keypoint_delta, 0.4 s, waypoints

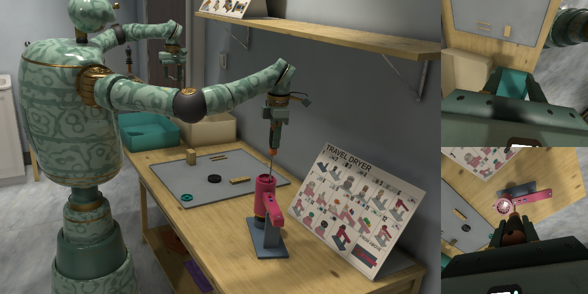R 181 447 1156, 0 100 1, 8 1 -100, 33. L -198 401 1759, 0 100 -1, -89 0 -46, 50. Base. Camera 792, 1 38 93, 100 -3 0

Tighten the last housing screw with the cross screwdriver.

R494483528466501470530501528 L500500500 B500500500
